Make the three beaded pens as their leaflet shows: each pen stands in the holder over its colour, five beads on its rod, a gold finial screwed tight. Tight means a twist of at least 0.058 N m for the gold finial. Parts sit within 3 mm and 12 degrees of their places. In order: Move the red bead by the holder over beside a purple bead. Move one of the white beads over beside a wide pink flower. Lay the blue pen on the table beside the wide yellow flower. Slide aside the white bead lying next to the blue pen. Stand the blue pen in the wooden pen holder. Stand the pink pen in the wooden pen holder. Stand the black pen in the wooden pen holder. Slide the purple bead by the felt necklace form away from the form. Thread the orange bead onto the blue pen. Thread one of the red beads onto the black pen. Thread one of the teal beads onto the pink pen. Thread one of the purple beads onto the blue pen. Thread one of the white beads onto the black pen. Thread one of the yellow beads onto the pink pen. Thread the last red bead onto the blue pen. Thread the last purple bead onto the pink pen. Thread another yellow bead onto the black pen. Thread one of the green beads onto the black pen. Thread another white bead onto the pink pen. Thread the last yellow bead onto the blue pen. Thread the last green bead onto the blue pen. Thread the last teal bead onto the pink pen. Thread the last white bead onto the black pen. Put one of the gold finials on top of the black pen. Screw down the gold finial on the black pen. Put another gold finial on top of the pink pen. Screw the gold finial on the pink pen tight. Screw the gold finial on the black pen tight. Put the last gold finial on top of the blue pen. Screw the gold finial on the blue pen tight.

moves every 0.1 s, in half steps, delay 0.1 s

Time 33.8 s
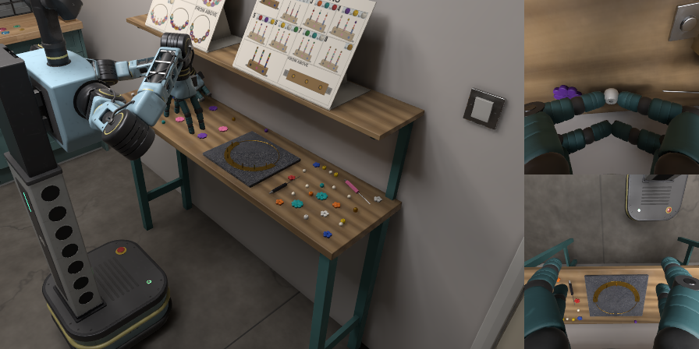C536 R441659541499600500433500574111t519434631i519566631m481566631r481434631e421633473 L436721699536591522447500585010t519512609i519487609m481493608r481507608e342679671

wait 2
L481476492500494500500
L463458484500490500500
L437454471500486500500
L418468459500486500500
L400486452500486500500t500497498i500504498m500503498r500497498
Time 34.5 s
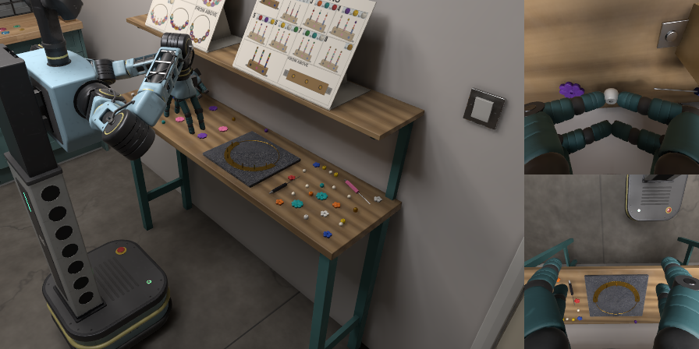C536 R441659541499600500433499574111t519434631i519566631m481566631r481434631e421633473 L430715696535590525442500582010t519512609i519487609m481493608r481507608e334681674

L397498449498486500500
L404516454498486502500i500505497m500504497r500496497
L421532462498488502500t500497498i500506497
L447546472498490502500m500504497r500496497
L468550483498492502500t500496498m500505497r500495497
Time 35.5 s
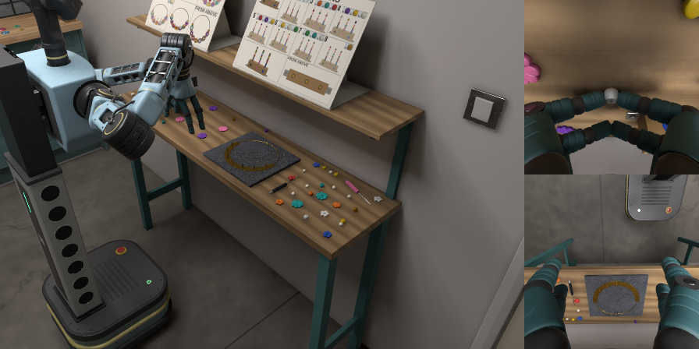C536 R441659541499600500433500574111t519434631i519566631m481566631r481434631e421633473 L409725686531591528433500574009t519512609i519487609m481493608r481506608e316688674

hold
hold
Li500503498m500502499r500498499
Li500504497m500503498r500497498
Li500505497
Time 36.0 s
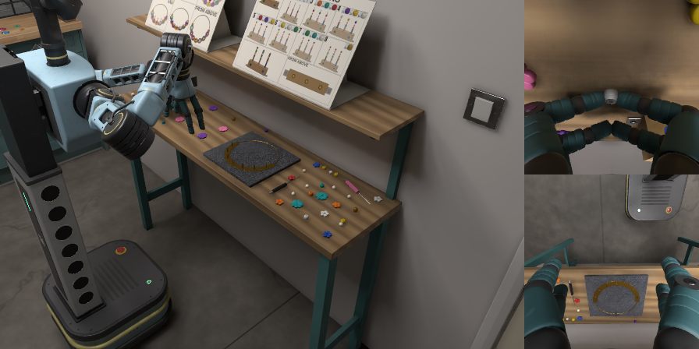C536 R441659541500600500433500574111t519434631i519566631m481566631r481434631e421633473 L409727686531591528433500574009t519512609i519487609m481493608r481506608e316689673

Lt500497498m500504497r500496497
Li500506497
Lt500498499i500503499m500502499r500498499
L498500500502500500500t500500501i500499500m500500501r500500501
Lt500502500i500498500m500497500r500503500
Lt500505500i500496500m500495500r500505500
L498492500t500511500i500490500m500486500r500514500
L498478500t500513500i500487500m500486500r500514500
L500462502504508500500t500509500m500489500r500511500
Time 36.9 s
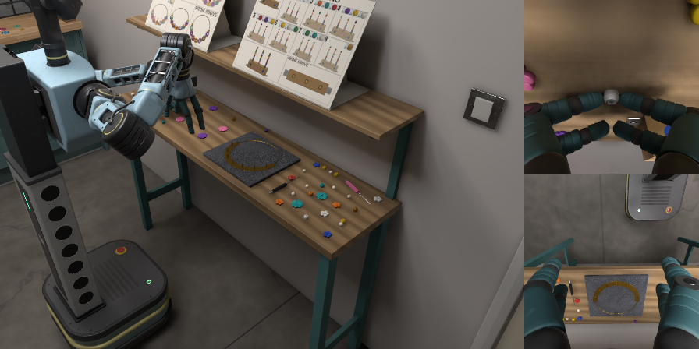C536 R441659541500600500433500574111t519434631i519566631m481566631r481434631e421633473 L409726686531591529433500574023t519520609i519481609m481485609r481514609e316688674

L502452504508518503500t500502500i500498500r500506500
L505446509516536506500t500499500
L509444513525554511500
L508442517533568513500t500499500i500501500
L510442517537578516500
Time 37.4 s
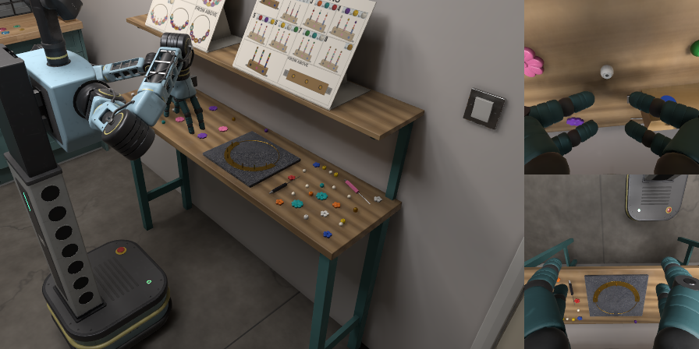C536 R441659541500600500433500574111t519434631i519566631m481566631r481434631e421633473 L410716688534589531451489586032t519524609i519476609m481477609r481523609e317683677

L508442517539580516500
L506442517540582518500
L504444519544580519500
L504446519544580519500
L502454522546580519500
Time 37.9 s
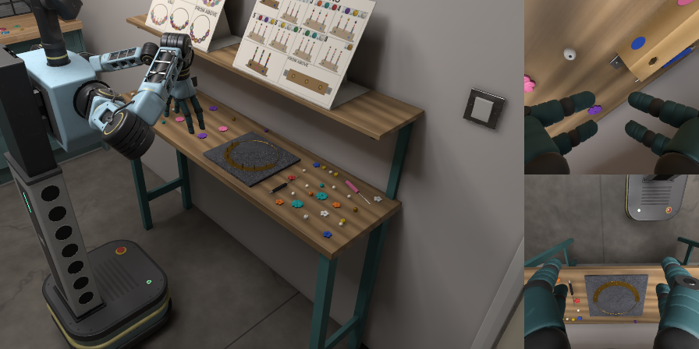C536 R441659541500600500433500574111t519434631i519566631m481566631r481434631e421633473 L412705691542584534507460591031t519523609i519477609m481477609r481523609e315675682

L501464526546580519500
L500482536548578521500
L501498544550576521500
L503512551552576521500
L502518557554576522500
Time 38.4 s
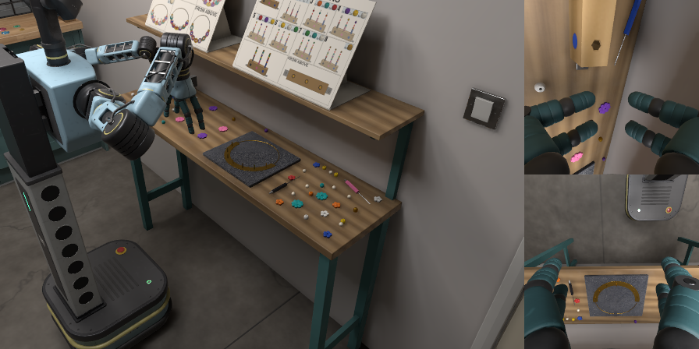C536 R441659541500600500433500574111t519434631i519566631m481566631r481434631e421633473 L413700698549579536558439555031t519523609i519477609m481477609r481523609e310669684

L500522558554576522500
L498524560556574522500
L500524562556572520500
L499524566558570520500
L499524568560570522500
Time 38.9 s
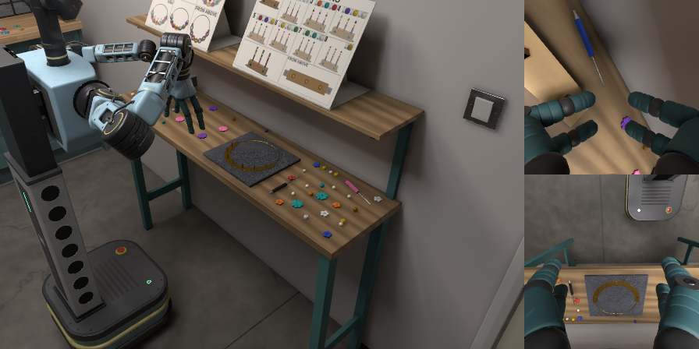C536 R441659541500600500433500574111t519434631i519566631m481566631r481434631e421633473 L414704711557573537581441492031t519523609i519477609m481477609r481523609e306667685

L499524570560568522500
L501522570562568522500
L501522572562566522500
L503520573564564523500
L502520575566564523500e516486504
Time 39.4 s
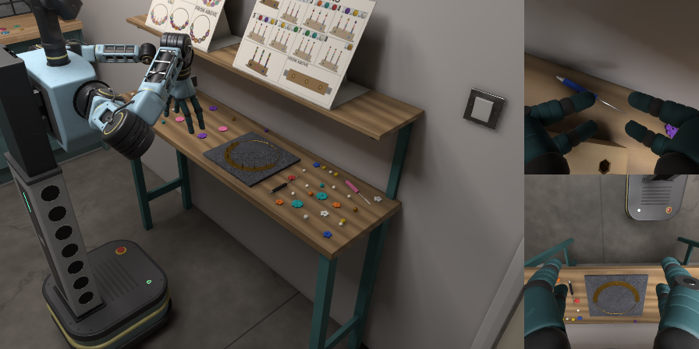C536 R441659541500600500433500574111t519434631i519566631m481566631r481434631e421633473 L415709725564567538569471434031t519523609i519477609m481477609r481523609e306665685

L504514563556552518500
L500508540537532510500
hold
L497498506
hold
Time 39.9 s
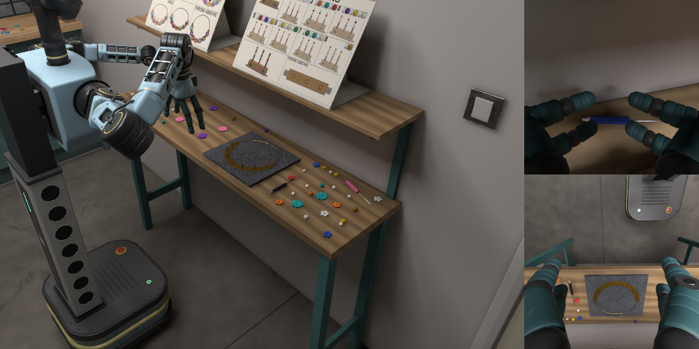C536 R441659541500600500433500574111t519434631i519566631m481566631r481434631e421633473 L416712735569562539549499413031t519523609i519477609m481477609r481523609e308663686

hold
L508518503498500504500
L515536508495500506500
L519546510495502508500
L515544508
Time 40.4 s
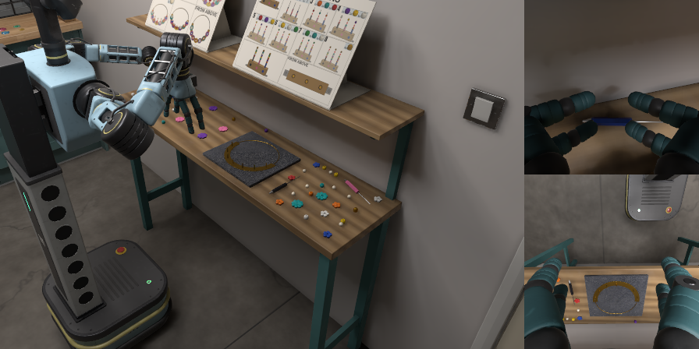C536 R441659541500600500433500574111t519434631i519566631m481566631r481434631e421633473 L417715736568563538549499413031t519523609i519477609m481477609r481523609e312665685

L510536505
L504528500
hold
L498508498
hold
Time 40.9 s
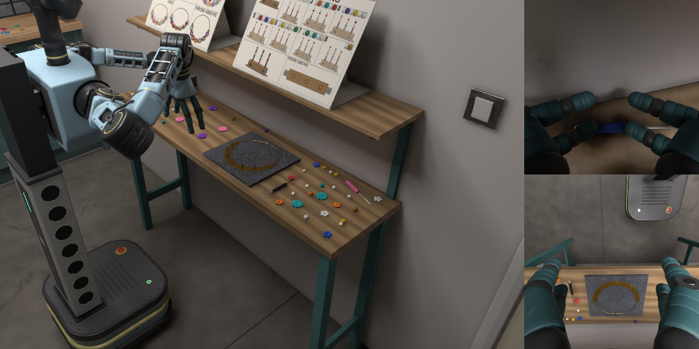C536 R441659541500600500433500574111t519434631i519566631m481566631r481434631e421633473 L419721737567565536548499412031t519523609i519477609m481477609r481523609e315666685

hold
Lm500499501
L496502500r500501501
hold
hold
hold
L498500500
Lm500499501
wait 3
L501502494500500502500m500499501
L506502484497500506500
L511502475495500510500
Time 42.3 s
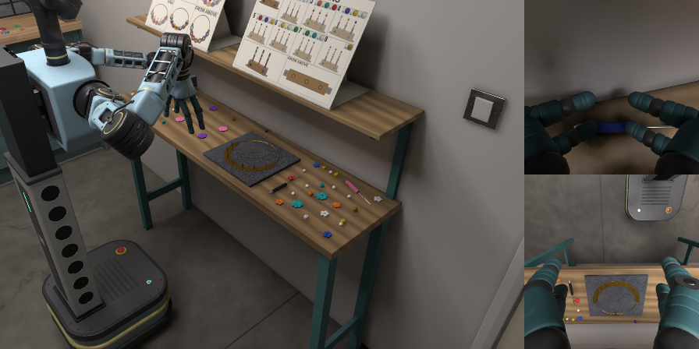C536 R441659541500600500433500574111t519434631i519566631m481566631r481434631e421633473 L419721737566565537548500413031t519523609i519477609m481477609r481523609e315667685

L513502467493500509500
L514502465493500511500
L514502465495500512500
L514502465495500512500
L514502465495500510500
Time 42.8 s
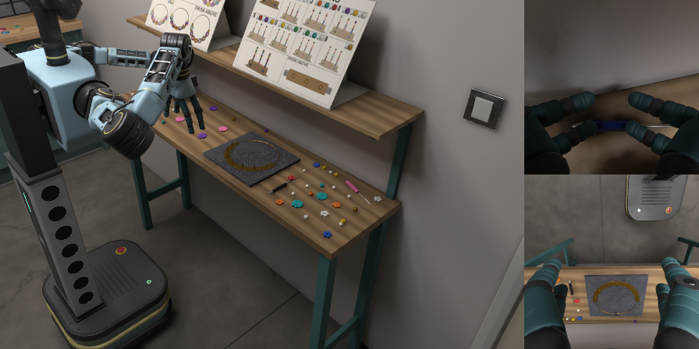C536 R441659541500600500433500574111t519434631i519566631m481566631r481434631e421633473 L422722730560572534548500413031t519523609i519477609m481476609r481523609e319666685

L514500465493500509500
L514502465493500509500
L514502465493500511500
L514500465495500510500m500501500
L516500465495500510500
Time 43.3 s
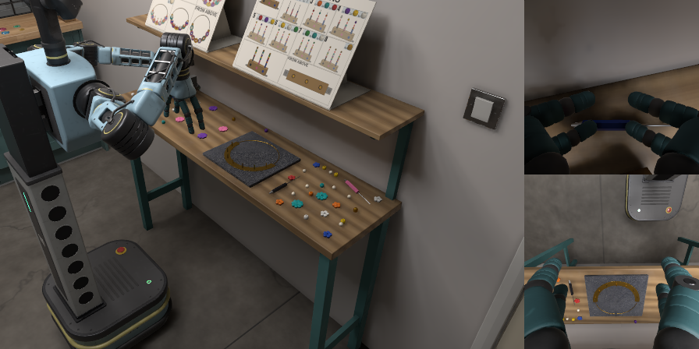C536 R441659541500600500433500574111t519434631i519566631m481566631r481434631e421633473 L424722723555578531548500412031t519523609i519477609m481476609r481523609e322665684

L513500467495500510500
L513502467495500510500
L514502465495500508500
L512500465495500508500
L512500465495500508500
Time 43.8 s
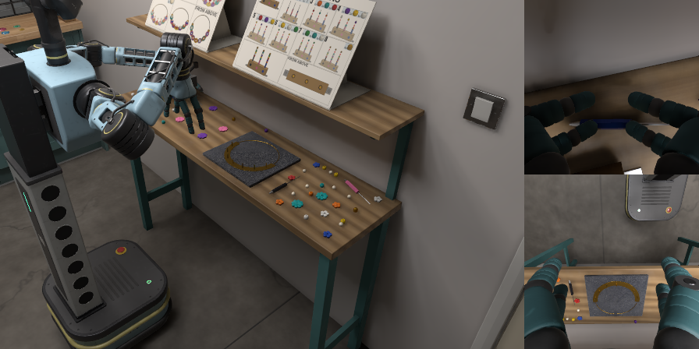C536 R441659541500600500433500574111t519434631i519566631m481566631r481434631e421633473 L427723716550582528548500413031t519523609i519477609m481477609r481523609e326665683

L513500467495500506500
L513502467495500506500
L514502465497500506500
L512502465497500506500
L509500471
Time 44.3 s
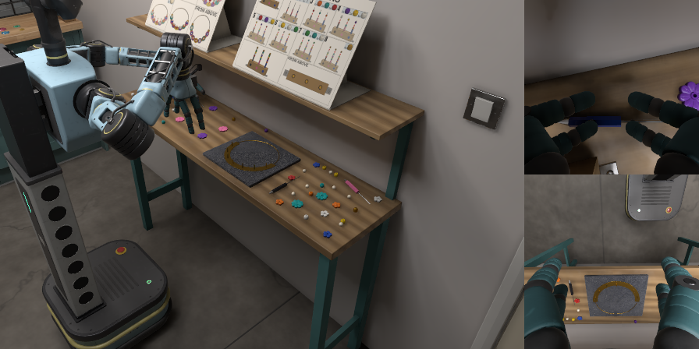C536 R441659541500600500433500574111t519434631i519566631m481566631r481434631e421633473 L430723709546585526548500413031t519523609i519477609m481477609r481523609e330664682

L506500483498500502500
L501500492
Lm500499500
hold
L498500500
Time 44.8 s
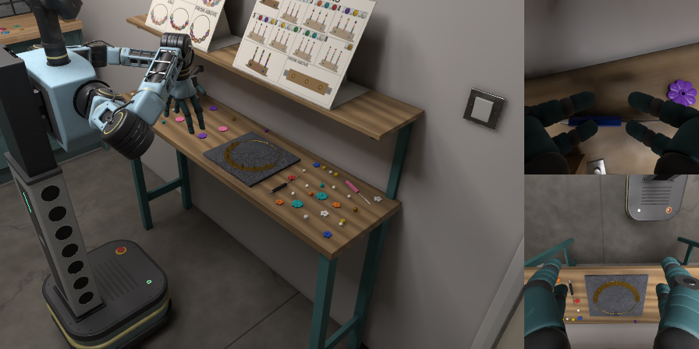C536 R441659541500600500433500574111t519434631i519566631m481566631r481434631e421633473 L431723706545586525548500413031t519523609i519477609m481477609r481523609e332664682

hold
L498496500
L496484498502504500500
L496470496506512503500t500504503i500496503m500495503r500504502
L493466487514528505500t500505504i500495504m500495504r500505503
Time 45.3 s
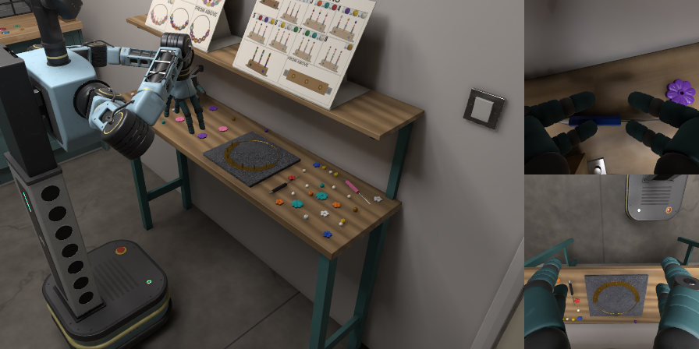C536 R441659541499600500433500574111t519434631i519566631m481566631r481434631e421633473 L431722706545586525547501412031t519523609i519477609m481476609r481524609e332664682

L492468481523546508500m500496503
L489478475531562511500
L485484470537572516500
L483488468538578518500
L483490468540580520500
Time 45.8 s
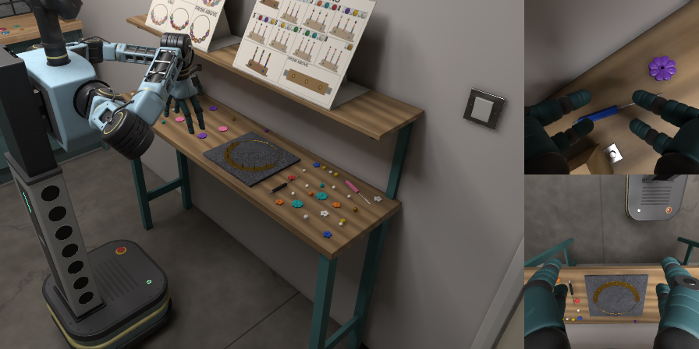C536 R441659541499600500433500574111t519434631i519566631m481566631r481434631e421633473 L429717701548585524506524403040t519528613i519472613m481472612r481528612e327660684

L483490468540580522500
L481490468542580524500
L481492468542578526500
L481492468542578526500
L481492468541578528500
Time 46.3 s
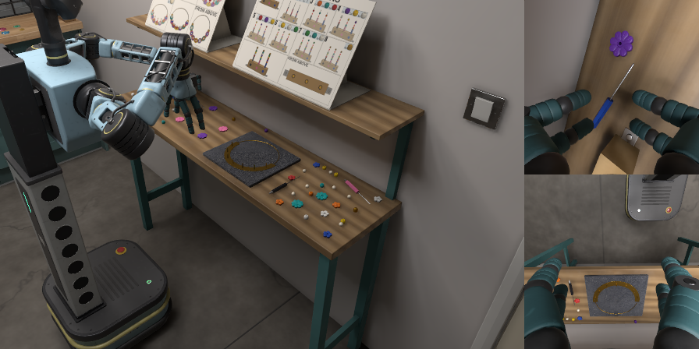C536 R441659541499600500433500574111t519434631i519566631m481566631r481434631e421633473 L426715695547586522454545423040t519528613i519472613m481472612r481528612e325657685

L481492470540574526500
L484494478528552521500
L491496489515528512500
hold
hold
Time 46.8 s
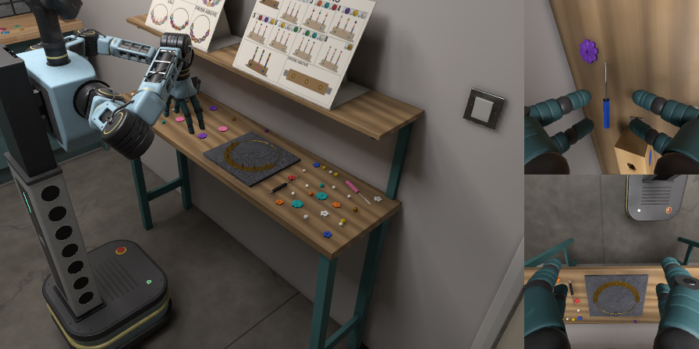C536 R441659541500600500433500574111t519434631i519566631m481566631r481434631e421633473 L424714691543587523424549458040t519528613i519472613m481472612r481528612e325654686

hold
hold
B504501500
B513505500
B523509500
B526510500
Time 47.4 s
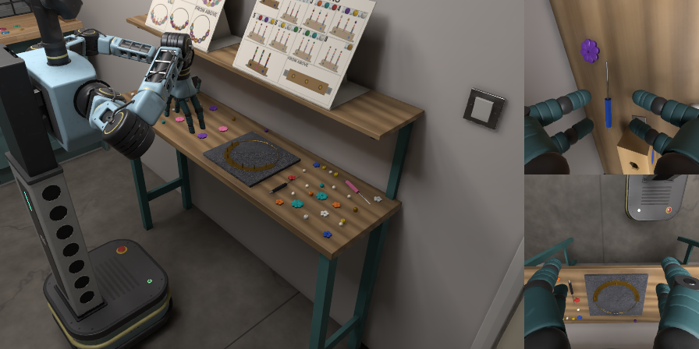C536 R443659543500600501433499574111t519434631i519566631m481566631r481434631e424633477 L425713693543587524423549459040t519528613i519472613m481472612r481528612e327653690

B519507500
hold
hold
hold
hold
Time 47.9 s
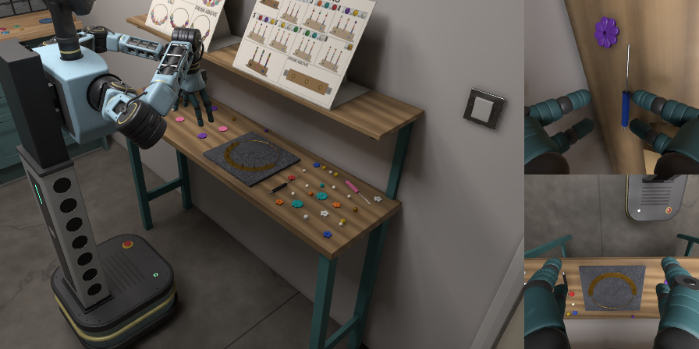C536 R446659551500600500433500574111t519434631i519566631m481566631r481434631e425633482 L428714700543587523423549458040t519528613i519472613m481472612r481528612e329653695

hold
hold
hold
hold
L498506500491500509500t500497497i500503497m500503497r500497497
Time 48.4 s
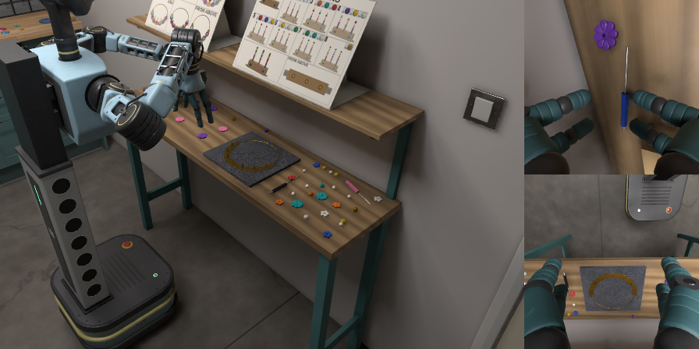C536 R446660550499600500433500574111t519434631i519566631m481566631r481434631e426633482 L429714700543587523423548458040t519528613i519472613m481472612r481528612e330653695

L500516502482502518500t500499499i500502499m500502499r500498499
L502524504475502528500t500494497i500509496m500509496r500491496
L502524502473502529500t500497498i500503498m500503498r500497498
L502524500473500531500
L502524498471500531500t500498499i500501499m500501499r500499499
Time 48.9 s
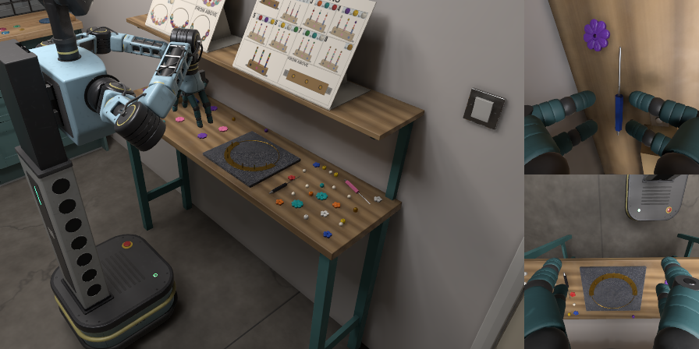C536 R446659550500600500433500574111t519434631i519566631m481566631r481434631e426633482 L429718700529595510417531454030t519523609i519478609m481478609r481522609e338654692

L502524498473500529500t500494497i500509496m500508496r500492496
L502524500475500528500t500497500i500503500m500503500r500497500
L500524500480500522500t500497499i500506498m500505498r500495498
L498524500484500516500t500501502i500498502m500498502r500501502
L496526498491500509500
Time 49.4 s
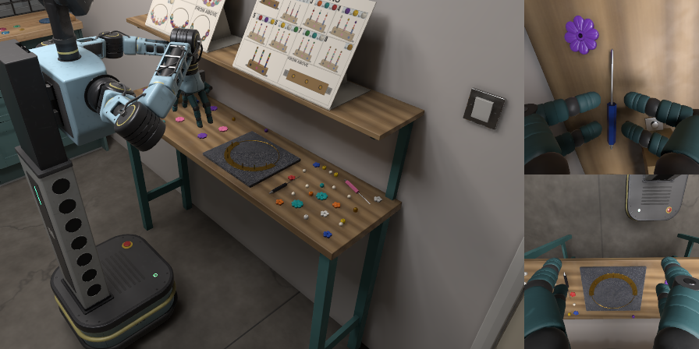C536 R446659550500600500433500574111t519434631i519566631m481566631r481434631e426633482 L429723700511599494413506450021t519519608i519482608m481482608r481518608e349657687

L496524500m500498502
L498516500
hold
hold
hold
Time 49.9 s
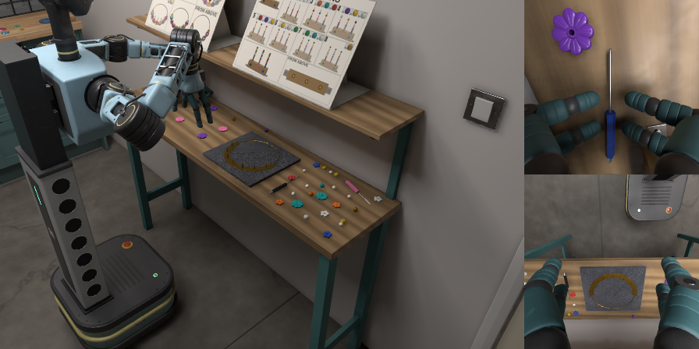C536 R446659550500600500433500574111t519434631i519566631m481566631r481434631e426633482 L429727700507599490413501450024t519520610i519480609m481480609r481519609e353659684

Lt500495500i500505500m500505500r500495500
hold
Lt500494500i500505500m500505500r500495500
Lt500495500i500505500m500505500r500495500
Lt500495500i500505500m500505500r500495500
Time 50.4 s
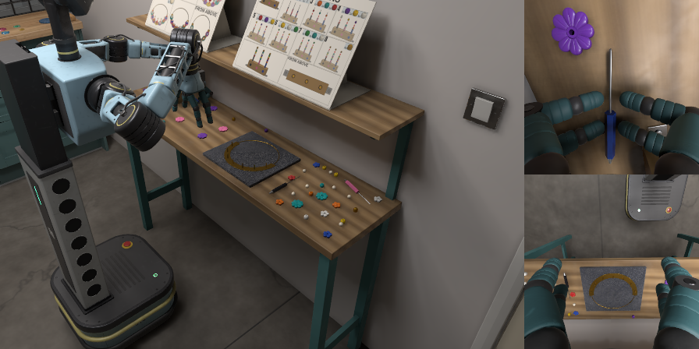C536 R446659550500600500433500574111t519434631i519566631m481566631r481434631e426633482 L429727700507599490413501450012t519514610i519486609m481486609r481514609e353659684

Lt500495500i500505500m500505500r500495500
Lt500494500i500505500m500505500r500495500
Lt500494500i500505500m500505500r500495500
Li500505500m500500499r500501500
Lt500499498i500502498m500503498r500498498
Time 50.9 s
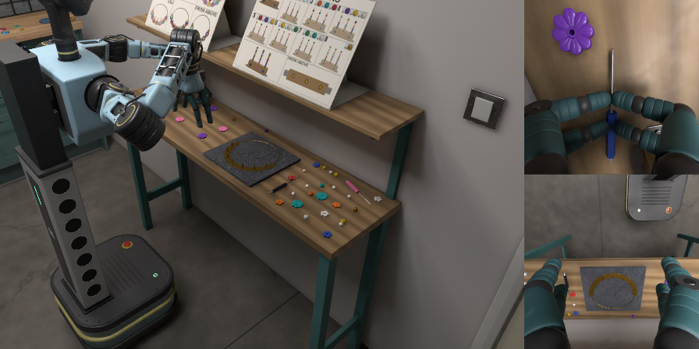C536 R446659550500600500433500574111t519434631i519566631m481566631r481434631e426633482 L429727700507599490413501450000t519506610i519492610m481490610r481509610e353659684

Lt500499497i500503496m500505496r500495496
L498490500t500497498i500504497m500506497r500494497
L496480500i500504498
L498470500502496496500
L498466500507492493500t500498498
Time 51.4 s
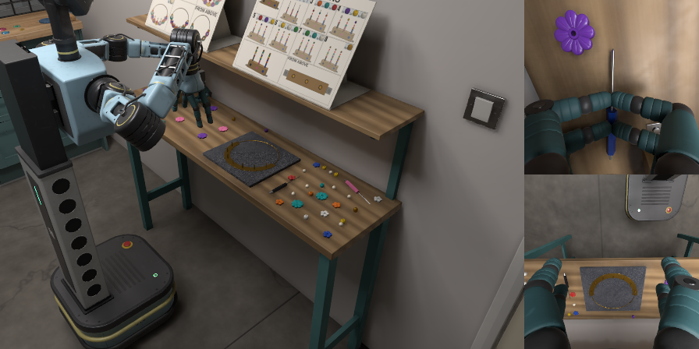C536 R446659550499600500433500574111t519434631i519566631m481566631r481434631e426633482 L429726700507599490413501450000t519505609i519493609m481493608r481506608e352658684

L498466500514486485500t500497498i500505497m500504498r500496498
L498468502518480480500m500504497
L498472500521476474500t500496497i500506496m500505497r500495497
L498474500521474470500r500495496
L498476500521474468500i500507495m500506496r500494496
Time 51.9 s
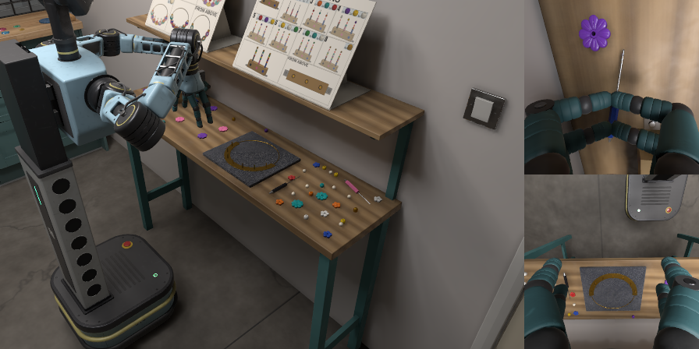C536 R446659550499600500433499574111t519434631i519566631m481566631r481434631e426633482 L429719700519598503421517441000t519505609i519494609m481494608r481506608e344655690

L498476500522474466500t500495497
L498476500522474466500t500495496i500508494m500507495r500493495
L498476500522474466500
L498476500522474464500t500494496i500509493m500508494r500492494
L498476500522474464500t500494496i500510493m500509494
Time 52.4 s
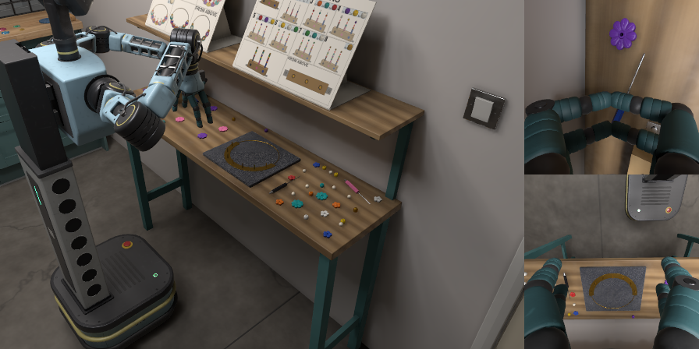C536 R446659550499600500433499574111t519434631i519566631m481566631r481434631e426633482 L430714701541588526443547432000t519505608i519494608m481494608r481505608e332653694

L498478498522476464500t500494495i500510492m500509493r500491493
L500476498522476464500t500493495i500511492m500510493r500490493
L498476500520476462500t500493494i500511491m500510492r500490492
L498476500520478462500i500512491r500489492
L496476500518478462500t500492494i500512490m500511491r500489491
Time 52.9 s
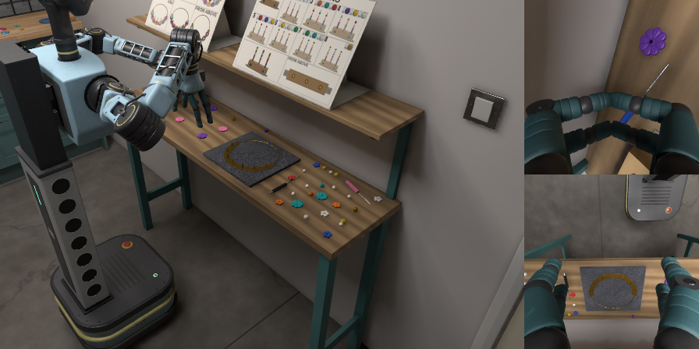C536 R446659550499600500433500574111t519434631i519566631m481566631r481434631e426633482 L430709702554572544467566433000t519504608i519494608m481495608r481505608e328655695

L494474499518478462500t500492494i500513490
L490474497512474461500t500492493i500513489m500512490r500488490e496508500
L484474494506472462500t500491493e514450503
L474474497500470462500i500514488m500513489r500487489e530398499
L468474503496468463500t500491492m500513488r500487488e541374494
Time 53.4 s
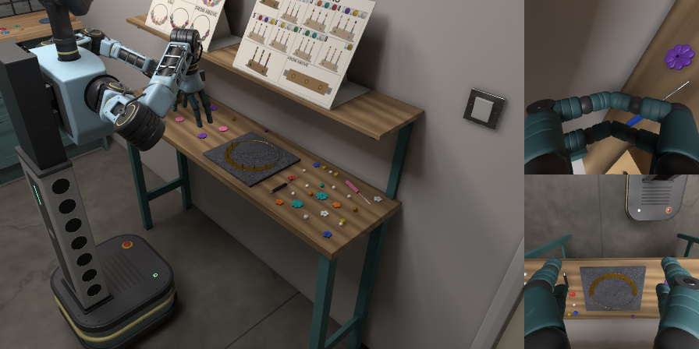C536 R446659550500600500433500574111t519434631i519566631m481566631r481434631e426633482 L428703701562550561501577436000t519504608i519494608m481495608r481505608e328651696

L461474506494466463500t500490492i500515487m500514488r500486488e544382484
L459474508494466463500i500515486m500514487r500486487e542404478
L459474506494466463500e536422478
L461474504494468463500e534444477
L462474502494468461500e530458481
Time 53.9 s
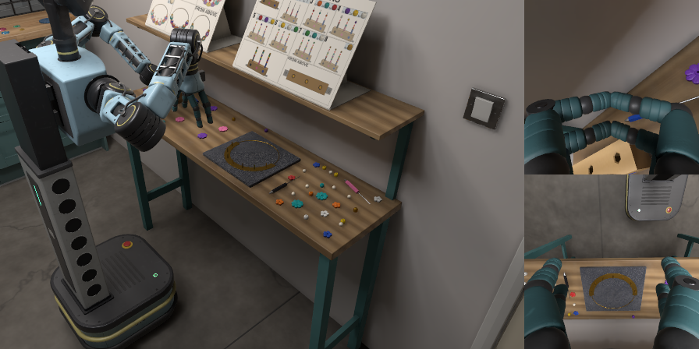C536 R446659550500600500433500574111t519434631i519566631m481566631r481434631e426633482 L422698702559538571532570436000t519504608i519494608m481495608r481505608e334634693

L462474500494470461500e524472484
L462474500494470461500e522480486
L462474500496470461500e519490490
L462476500496472459500e517494492
L462476500496472459500e515498493
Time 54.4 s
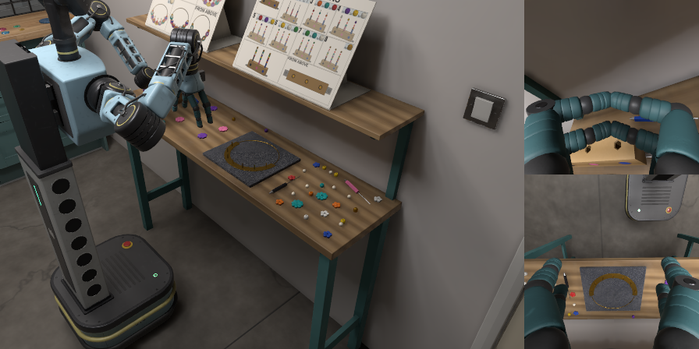C536 R446659550500600500433500574111t519434631i519566631m481566631r481434631e426633482 L413692703551524582565552444000t519504608i519494608m481495608r481505608e338628690

L462476500498474458500e513500495
L462476500498474460500e513504495
L462476500500476458500e512508497
L462476500500476458500e510508499
L460476500500478458500e508508499
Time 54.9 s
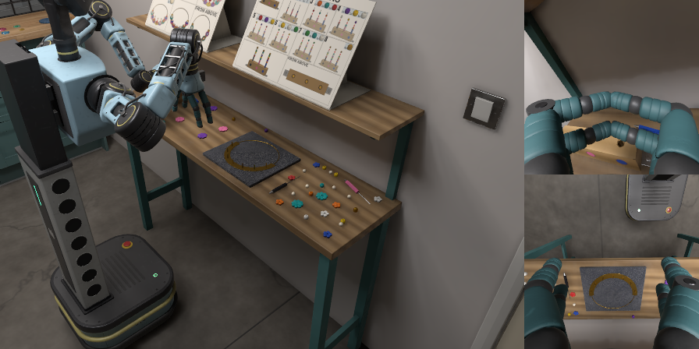C536 R446659550499600500433500574111t519434631i519566631m481566631r481434631e426633482 L406688703543513589584531455000t519504608i519494608m481495608r481505608e340628689

L460476498500478458500e506510501
L462476498500480458500e504510500
L464478498502482460500e506510501
L474484499503486470500
hold
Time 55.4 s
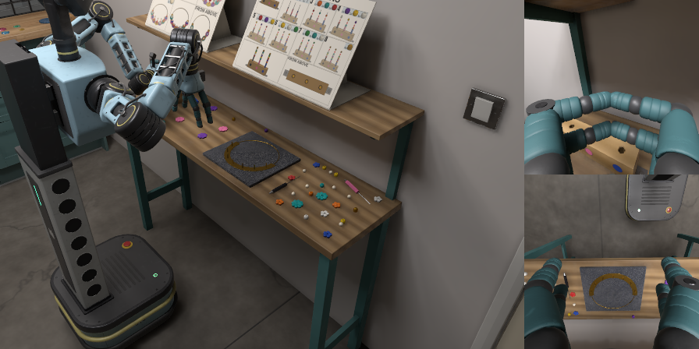C536 R446659550499600500433500574111t519434631i519566631m481566631r481434631e426633482 L398682703532501595595502468000t519504608i519494608m481495608r481505608e341630689

hold
hold
L496500500500500500500
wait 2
L504508496494510521500t500493494i500513489m500512490r500488490e503466488
L513516495490518543500t500504500i500500498m500499498r500501498e498448484
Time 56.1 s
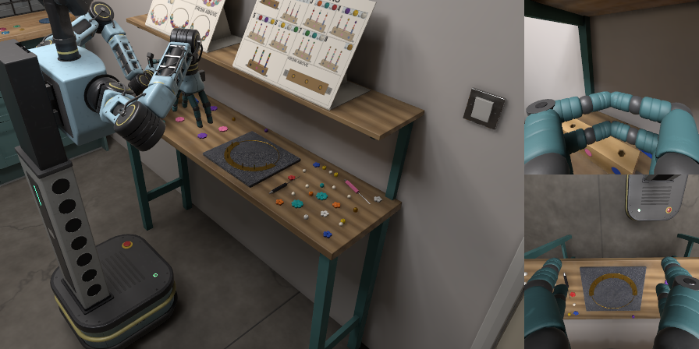C536 R446659550500600500433500574111t519434631i519566631m481566631r481434631e426633482 L398682703530500595595500470000t519504608i519494608m481495608r481505608e341630689

L517524492486526561500t500518504i500484503m500483504r500517504e488438483
L517526490485528565500t500522504i500481504m500481504r500522504e473452493
L517528490485532567500t500519503i500480504m500480504r500520504e464460496
L517528490485536565500m500488502r500512502
L517530490487540565500e456470501
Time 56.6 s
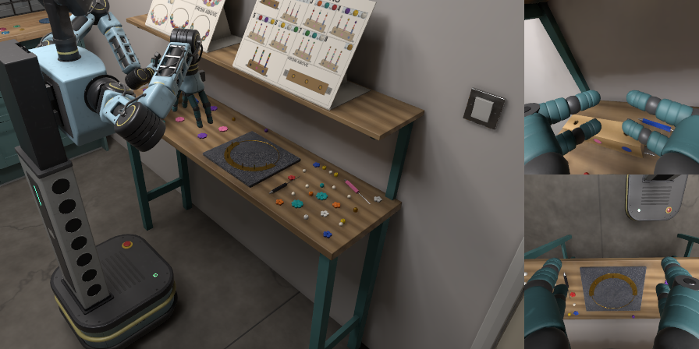C536 R446659550499600500433499574111t519434631i519566631m481566631r481434631e426633482 L402688701542524587580535452034t519526612i519476612m481476612r481525612e337619687

L517528488488542563500e444490514
L517528488490544563500e437514526
L517528488490548561500e433528529
L517528488490552559500e437536528
L517528488490554557500e443538524
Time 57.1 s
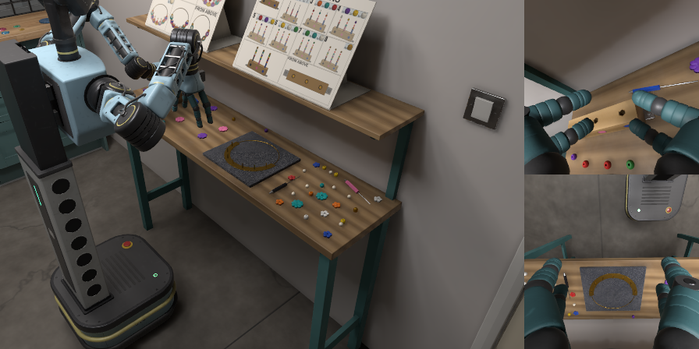C536 R446659550499600500433499574111t519434631i519566631m481566631r481434631e426633482 L406695698549551571540559430040t519528612i519472612m481472612r481528612e326621691

L517528488490556555500e454542521
L517528488491558553500e464542518
L515528487491560551500e474544515
L513528489491558549500e487540513
L509520491493544533500e491532509
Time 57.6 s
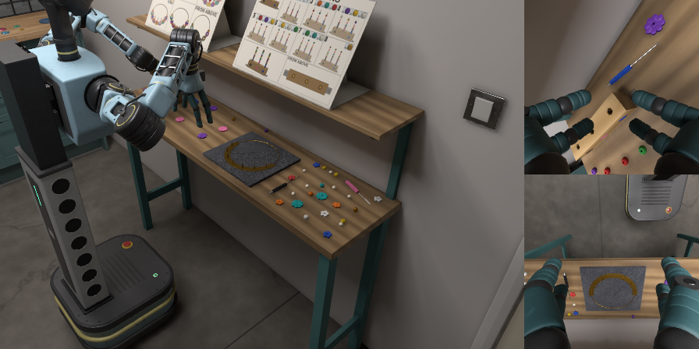C536 R446659550500600500433500574111t519434631i519566631m481566631r481434631e426633482 L410701695548573549490560421040t519528612i519472612m481472612r481528612e320627694

hold
hold
hold
hold
hold
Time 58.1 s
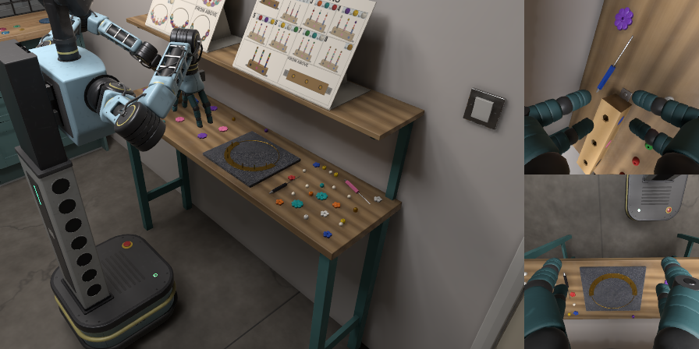C536 R446659550500600500433500574111t519434631i519566631m481566631r481434631e426633482 L411704694545581538467555423040t519528612i519472612m481472612r481528612e319631695

Le496514504
L498500500500500502500e491542509
Le483564512
Le485582511
Le483584508
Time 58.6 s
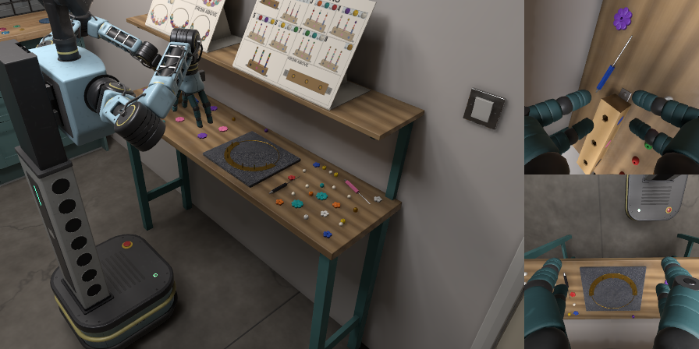C536 R446659550500600500433500574111t519434631i519566631m481566631r481434631e426633482 L411704694544581538466554423040t519528612i519472612m481472612r481528612e317636696

Le484582502
Le486582499
Le488580495
Le493576491
hold
